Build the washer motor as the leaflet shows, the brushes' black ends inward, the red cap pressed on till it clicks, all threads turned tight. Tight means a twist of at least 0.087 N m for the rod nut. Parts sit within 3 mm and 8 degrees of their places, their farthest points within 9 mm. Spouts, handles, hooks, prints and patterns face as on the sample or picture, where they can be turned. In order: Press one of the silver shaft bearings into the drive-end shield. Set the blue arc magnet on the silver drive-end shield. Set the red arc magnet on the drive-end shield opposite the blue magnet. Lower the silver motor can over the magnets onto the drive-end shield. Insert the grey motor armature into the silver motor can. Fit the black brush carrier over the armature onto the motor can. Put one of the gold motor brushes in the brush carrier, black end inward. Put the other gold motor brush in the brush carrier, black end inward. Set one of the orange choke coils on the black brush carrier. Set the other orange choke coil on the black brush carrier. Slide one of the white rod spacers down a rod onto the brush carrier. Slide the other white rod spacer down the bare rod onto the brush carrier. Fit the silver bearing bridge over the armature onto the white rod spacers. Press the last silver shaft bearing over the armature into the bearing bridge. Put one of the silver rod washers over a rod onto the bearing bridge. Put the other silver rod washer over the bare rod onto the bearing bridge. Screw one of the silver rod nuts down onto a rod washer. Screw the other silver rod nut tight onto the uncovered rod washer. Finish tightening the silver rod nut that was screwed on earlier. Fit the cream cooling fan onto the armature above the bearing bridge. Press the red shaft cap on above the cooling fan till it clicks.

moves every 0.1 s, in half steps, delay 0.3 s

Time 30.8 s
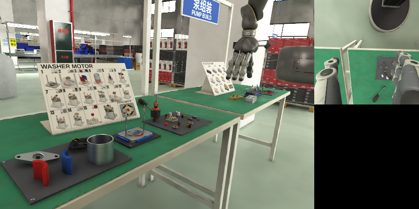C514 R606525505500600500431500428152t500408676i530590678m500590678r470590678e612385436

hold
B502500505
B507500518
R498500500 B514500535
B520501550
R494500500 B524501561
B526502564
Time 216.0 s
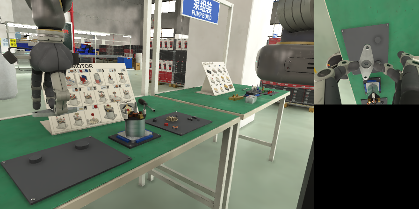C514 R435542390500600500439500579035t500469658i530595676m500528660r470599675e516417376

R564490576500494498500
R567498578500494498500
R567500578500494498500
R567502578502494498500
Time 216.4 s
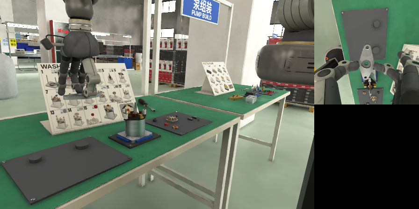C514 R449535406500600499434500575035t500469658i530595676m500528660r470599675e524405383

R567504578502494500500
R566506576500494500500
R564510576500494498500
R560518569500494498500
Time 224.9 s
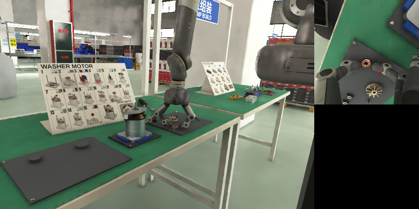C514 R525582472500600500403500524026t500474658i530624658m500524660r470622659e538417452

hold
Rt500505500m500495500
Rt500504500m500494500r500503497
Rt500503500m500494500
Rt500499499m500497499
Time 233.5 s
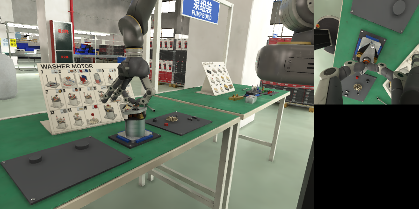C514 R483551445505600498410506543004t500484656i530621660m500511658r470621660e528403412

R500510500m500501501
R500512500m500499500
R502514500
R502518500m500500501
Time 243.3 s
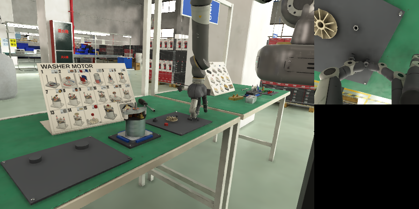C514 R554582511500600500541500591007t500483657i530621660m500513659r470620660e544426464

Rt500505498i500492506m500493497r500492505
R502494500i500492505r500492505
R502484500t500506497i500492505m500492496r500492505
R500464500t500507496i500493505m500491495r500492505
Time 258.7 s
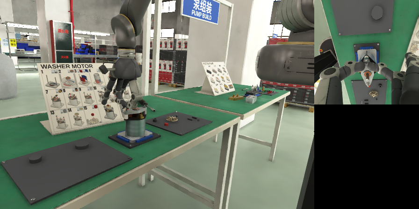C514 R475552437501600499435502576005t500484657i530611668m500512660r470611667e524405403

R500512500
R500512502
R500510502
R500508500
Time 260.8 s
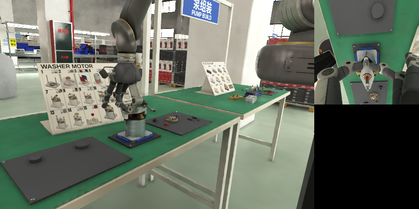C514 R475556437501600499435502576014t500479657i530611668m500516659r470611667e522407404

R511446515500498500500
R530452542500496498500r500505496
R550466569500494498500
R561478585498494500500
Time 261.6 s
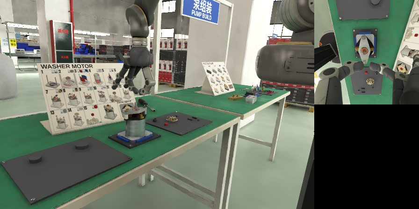C514 R487542453501600498432502573013t500481658i530624657m500517660r470625657e533398410

R563498587502492500500e518502543
R561502587500494500500
R561506587500494500500
R563512589502492500500
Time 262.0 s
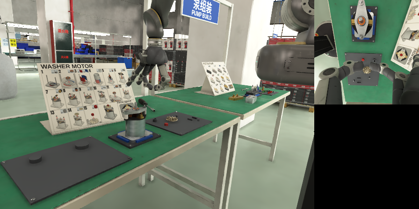C514 R501541472501600499427501569013t500481658i530624657m500517660r470625657e539396421

R561520585502492500500
R559532581502492500500
R557542579502492500500
R552556571500494502500
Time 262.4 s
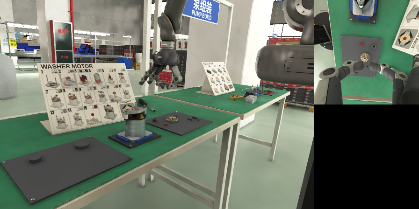C514 R514543492501600499423501564013t500481658i530624657m500517660r470625657e543398433

R544570564500494502500
R533578546502494500500
R522578531502496500500
R511568515502496502500
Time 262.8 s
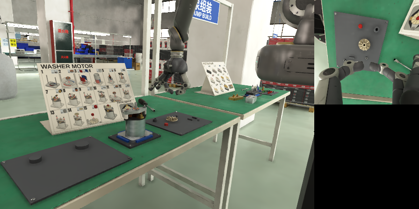C514 R526554508500600499420501560013t500481658i530624657m500517660r470625657e546406448

R506554508
R502536502502498502500
R500522498
R500510500
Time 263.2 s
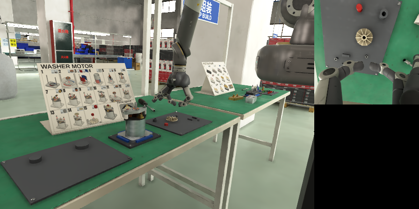C514 R531570514500600499418501557013t500481658i530624657m500517660r470625657e547418460

hold
hold
hold
R500506498500502500500
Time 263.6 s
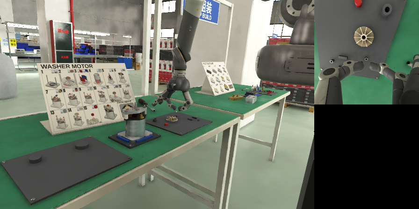C514 R531574515500600500417500556013t500481658i530624657m500517660r470625657e547422463

R500514498500504498500
R498522500500504498500
R498524500500504500500
R500522500
R500516500
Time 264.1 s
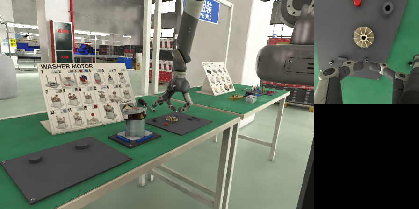C514 R531576514500600500418500558013t500481658i530624657m500517660r470625657e546423463

R500512500
R500508500
hold
hold
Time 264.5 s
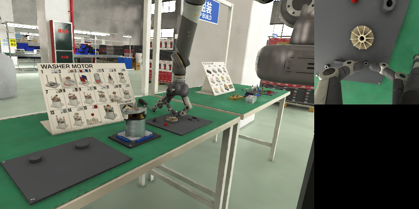C514 R531581514500600500419500559013t500481658i530624657m500517660r470625657e545427465

R500500498t500504500m500495500
Rt500505500
Rm500495500
R500500500t500504500m500494500
Rt500504500m500495500
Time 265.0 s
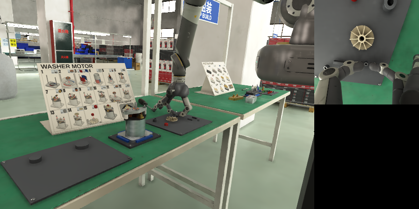C514 R531581514500600500419500559012t500481658i530624657m500516660r470625657e545428465

Rt500499500m500499500
Rt500502498i500499501m500496497r500498502
Rt500504496i500493506m500493495r500493506
Rt500506496m500491494
Ri500492506r500493506
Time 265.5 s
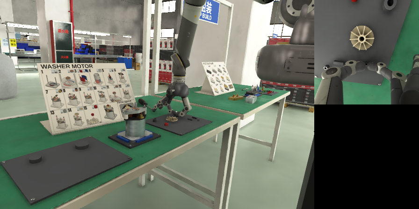C514 R531581514500600500419500559002t500485659i530624657m500511661r470625657e545428465

Rt500507496i500492506m500490495r500492506
Ri500492506r500492506
Ri500492505r500492506
Ri500492505r500492505
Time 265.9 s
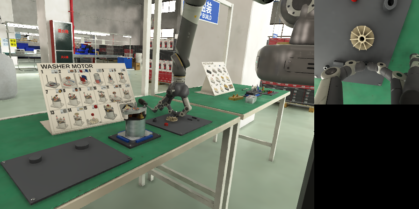C514 R531581514500600500419500559002t500485658i530618663m500511660r470619662e545428465

R500492500i500492505
R500482500i500492505r500497502
R500464498500496500500i500492505r500495502
R500446496500490500500
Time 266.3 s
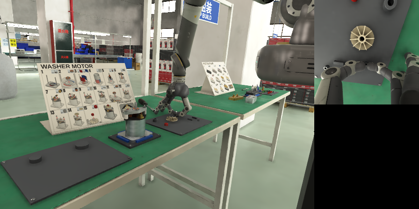C514 R531581514500600500419500559002t500485658i530608669m500511660r470610669e545428465

R496424494500484500500
R491410486500478498500i500498501r500495503e507436456
R483404477500476498500i500499500r500493503e507432446
R476406465498474498500e511434443
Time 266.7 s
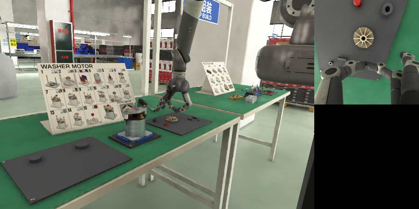C514 R530574514500600500417500556002t500485658i530599675m500511660r470602673e547422463

R469414450498472498500e509438439
R460426438498470498500i500498501
R450444427500470498500
R445460419500468498500
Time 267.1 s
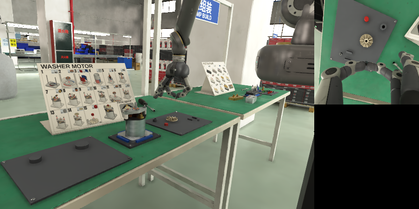C514 R527553509500600500408500540002t500485659i530597675m500511660r470595676e549407452

R443478413498468498500
R443490411498470498500
R441498411498472498500
R441502409498472500500
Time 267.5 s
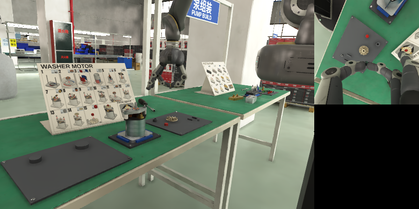C514 R517540493501600501402501518002t500485659i530596676m500511660r470594676e550396438

R443506411500472500500
R443510413500472500500
R447518421498476500500
R456526430498480500500
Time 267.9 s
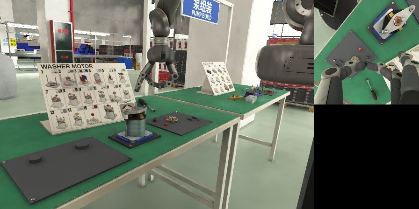C514 R504539474502600500400502495002t500485658i530595676m500511660r470594676e547393429

R471534456500486500500
R485538477500492500500
R494532492
R500520500
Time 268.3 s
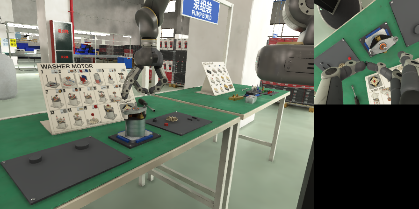C514 R493543456502600500403502476002t500485658i530595676m500511660r470594676e541395423

R502510502
hold
hold
hold
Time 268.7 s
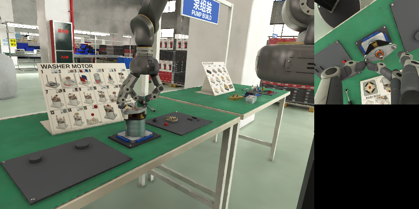C514 R491550453503600501404503473002t500485658i530595676m500511660r470594676e536399423

R500500502
R500502502
R500506502
R500510500
R500512500
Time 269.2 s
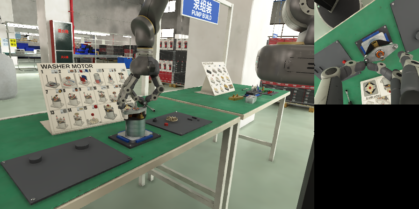C514 R491550453502600500404502473002t500485658i530595676m500511660r470594676e536399424

R500510500
R500506500500500502500
R500500500500500500500
hold
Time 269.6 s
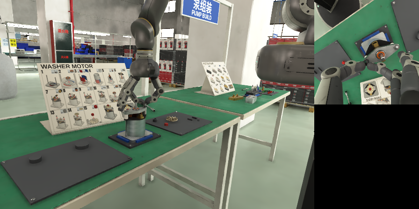C514 R491552453502600500404502473002t500485658i530595676m500511660r470594676e535400424

R500500500500500500500
hold
hold
hold
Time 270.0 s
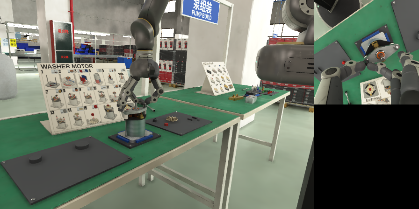C514 R491552453502600500404502473002t500485658i530595676m500511661r470594676e535400424

R500500500500500502500
R502500500500506504500
R500502502500538504500
R500502502500574502500
R500502502500596500500
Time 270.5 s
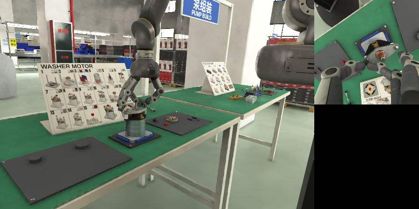C514 R491552453501600501404501474002t500485658i530595676m500511661r470594676e535400425

R500502502498604500500
R500502502500606500500
R502502502500608500500
R502502500500608500500
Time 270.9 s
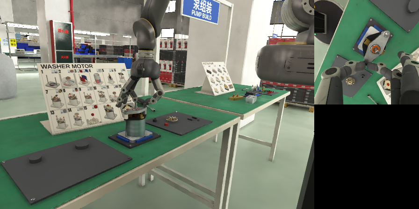C514 R491552454500600500405500531002t500485658i530595676m500511661r470594676e533400421

R502502500500606500500
R502502500500604500500
R502502500500596500500t500505496i500499500m500493496
R500500500500568500500t500502499i500499500m500497499
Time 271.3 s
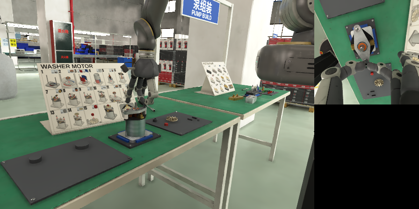C514 R491552454500600500458500591002t500485658i530595676m500511661r470594676e529402413

R500500500500528500500t500499500i500501500m500501500
R500500500500474500500t500498500i500501500m500502500
R500502500502430500500t500496500m500504500
R498500502502406500500t500498500m500503500e516490529
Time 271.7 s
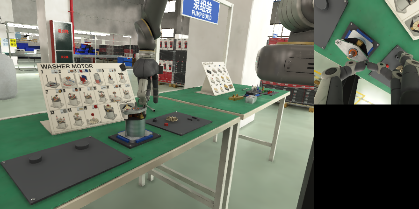C514 R491552454500600500517500599002t500485658i530594677m500511661r470594676e525404405

R498500500500396500500i500513493r500514493
R498500498500392500500i500517490r500520489
R500498500500394500500i500517490
R500498500500394498500i500514490r500516489
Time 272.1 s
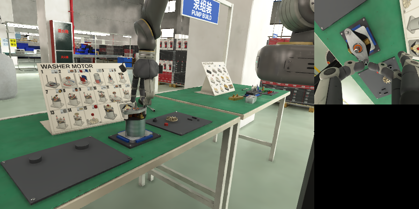C514 R491553454500600500463499593008t500482658i530596676m500514661r470594676e527403409

R500500498500394498500t500505499i500514489m500495499r500514489
R500500498500396500500m500494499
R500500500500404500500t500505500i500507494
R500500502500434500500t500500499m500499499
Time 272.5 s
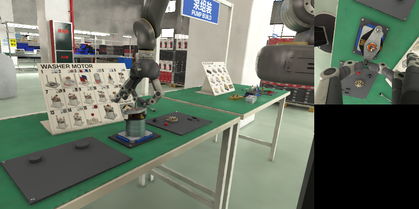C514 R491553454500600500407500536008t500483658i530616665m500514661r470616664e532401418

R500500500500472500500t500502498i500499501m500496497r500498502
R500502500500526500500t500504496i500494505m500492495r500493506
R500500500498572500500t500506496i500493506m500491495
R500500500498596500500i500492506r500492506
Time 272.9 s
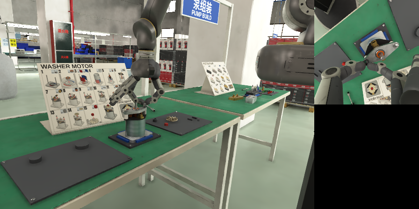C514 R491553454500600501403500477003t500485659i530624657m500511660r470624657e536400425

R500500500500604500500i500492506m500491495r500492506e476504457
R500500500500606500500i500492506r500492506
R500500500500606500500i500492505r500492505
R502500500500606500500i500492505r500492505
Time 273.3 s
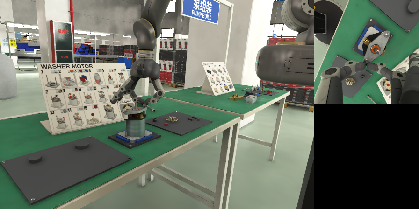C514 R491553454500600500405500531003t500485658i530617664m500511660r470616664e534400422

R502500500500606500500i500492505r500492505
R502500500500604500500i500492505r500492505
R500500500502596500500t500505498i500495503m500493497r500495503
R500500500502566500500t500502499i500501499m500498499r500501499
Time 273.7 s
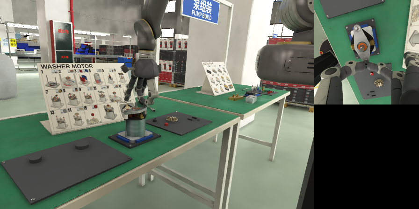C514 R491553454500600500458500591003t500485658i530607670m500511660r470607670e529402413

R500500500500528500500t500499500i500505497m500501500r500505497
R500500500500474500500t500497500m500502500
R498500500500428500500
R500500502500404500500t500499500i500502498m500503500r500503498
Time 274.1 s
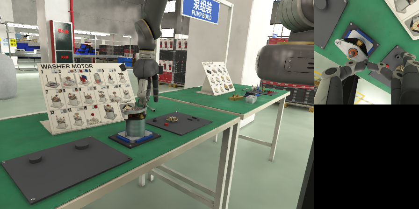C514 R491553454500600500517500599003t500485658i530603673m500511660r470602673e525404405

R500500500500396500500i500509494m500502500r500509494
R500500500500394500500i500513491r500513491
R500498500500394500500i500513491r500513490
R498500500500394500500i500510492r500510492e518494531
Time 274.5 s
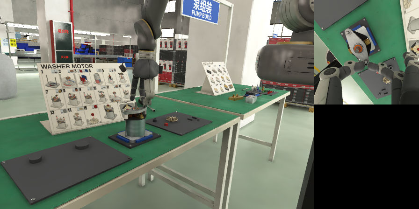C514 R491553454500600500463500593007t500483658i530607670m500513660r470607670e527403410

R498500498500394500500t500505500i500507494m500496500r500507494
R500500498500396500500m500495500
R502498500500404500500t500502500m500495500
R500500502500434500500m500499499
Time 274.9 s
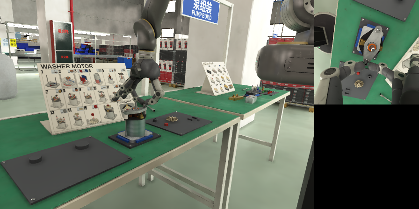C514 R491553454500600500407500536008t500483658i530621660m500514660r470621660e532401418

R498502500500472500500t500502498i500498501m500496497r500499501
R500502500500526500500t500505496i500493506m500493495r500494505
R500500500500572500500t500506496i500493506m500491495r500493506
R500500500500596500500i500492506r500492506
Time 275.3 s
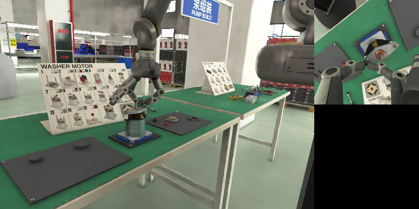C514 R491553454499600500403499476003t500485659i530624657m500512660r470624657e536400425

R500500502500604500500t500506496i500492506r500492506
R500500502500606500500i500492506m500491495r500492506
R500500502500608500500i500492505r500492505
R500500500500606500500i500492505r500492505
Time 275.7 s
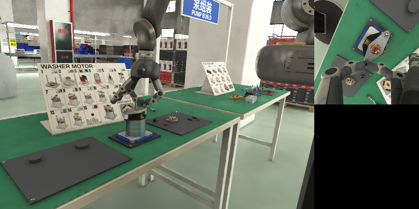C514 R491553454500600500405499531003t500485658i530616664m500511660r470617663e533400421

R500500500500604500500i500492505r500492505
R502500500500604500500i500492505r500492505
R500500500500596500500t500505497i500495503m500493496r500495503
R500500500500566500500t500502499i500501499m500498499r500501499
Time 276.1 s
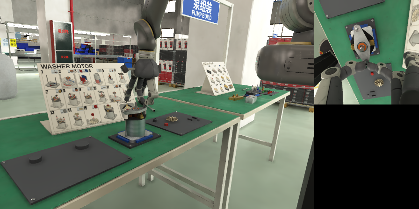C514 R491553454500600500458500591003t500485658i530607670m500511660r470607669e529402413

R500500500500534500500t500499500i500505497m500501500r500505497
R500500502500514500500t500497500m500502500
Rm500503500
R500500500m500502500
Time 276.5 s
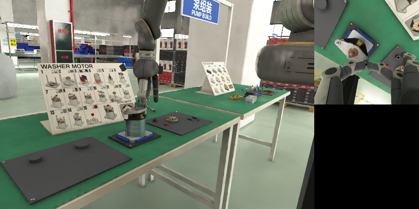C514 R491553454500600500517500598003t500485658i530602673m500511660r470603672e525405405

Rt500499500i500508495m500502500r500508495
R500500498500492500500t500501500i500513491r500513491
R500500500500460500500t500501500i500514490r500514490
R500500500500426500500i500511491r500511492
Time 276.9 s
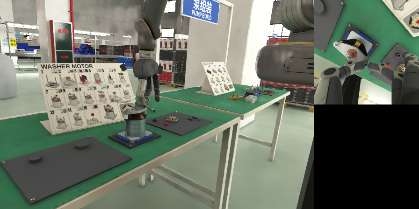C514 R491553454500600500521500598008t500483658i530606671m500513660r470607670e524405404

R500498502500406500500i500507494r500507495
R500500500500396500500e518490533
R498500500500394500500i500503498
R500500498500394500500r500502499
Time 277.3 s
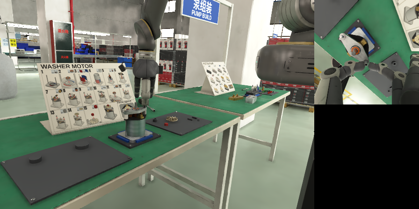C514 R491553454500600500482500598008t500483658i530621660m500514660r470623659e526403408

R500500500500394500500
R500500500500394500500t500504500m500496500
R500498500500398500500t500505500m500495500
R500498500500406500500t500505500
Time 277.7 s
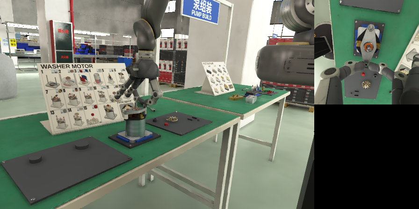C514 R491553454500600500416500554008t500483658i530625657m500514660r470625657e531401416

R500500500500434500500t500500499m500499500
R498502500500472500500t500502497i500498501m500496497r500499500
R498502500500524500500t500504496i500495504m500493495r500496503
R500500500500572500500t500506496i500493506m500491494r500492506
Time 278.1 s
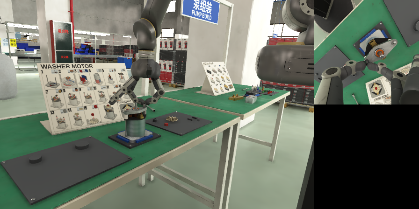C514 R491553454500600500401500483003t500486659i530625657m500512661r470624658e535400424

R500500500500596500500i500492506m500491495r500492506
R500500500500604500500i500492506r500495504
R500500502500606500500i500492506r500498502
R500500502500606500500i500492505
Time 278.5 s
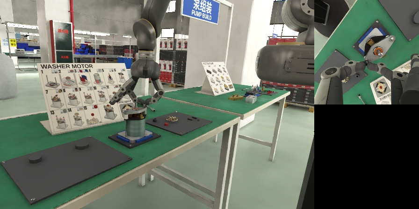C514 R491553454500600500401500511003t500485658i530620661m500511660r470614666e534400423

R500500500500606500500i500492505r500499500
R502500500500606500500i500492505r500499501
R502500500500604500500i500492505r500497502e475514451
R502500500502596500500t500505497i500495503m500493496r500497502
